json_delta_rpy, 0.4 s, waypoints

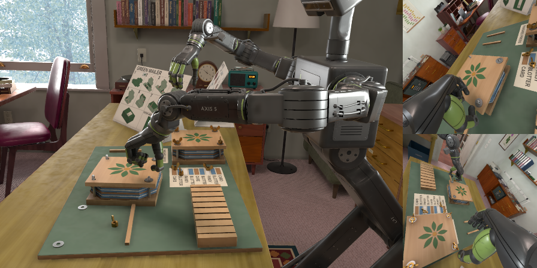R 463 -238 271, 0 0 -100, 69 72 0, 65, tips 15 7 124, 21 87 125, 4 87 125, -13 87 121, -27 90 109. L 594 184 113, -1 0 -100, -79 61 0, 15, tips 17 -26 107, 17 -68 108, 6 -44 74, -10 -40 66, -21 -38 59. Base. Camera 547 1094 508, -10 -95 -31, -99 10 2

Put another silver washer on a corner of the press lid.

{"right": {"position": {"x": 0.2, "y": -0.1, "z": -0.1}, "thumb": {"thumb_x": 0.1, "thumb_y": -0.3, "thumb_z": 0.0}, "index": {"index_x": 0.0, "index_y": 0.2, "index_z": 0.0}, "middle": {"middle_x": 0.0, "middle_y": 0.2, "middle_z": 0.0}, "ring": {"ring_x": 0.0, "ring_y": 0.2, "ring_z": 0.0}, "little": {"little_x": 0.1, "little_y": 0.0, "little_z": 0.0}}, "left": {"position": {"x": -0.3, "y": 0.2, "z": 36.6}, "rotation": {"roll": 0.0, "pitch": 0.1, "yaw": 0.0}, "thumb": {"thumb_x": -0.1, "thumb_y": -0.1, "thumb_z": 0.0}, "index": {"index_x": 0.0, "index_y": 0.0, "index_z": -0.1}, "middle": {"middle_x": 0.0, "middle_y": 0.0, "middle_z": -0.3}, "ring": {"ring_x": 0.0, "ring_y": 0.6, "ring_z": -0.3}, "little": {"little_x": 0.3, "little_y": -0.1, "little_z": 0.5}}}
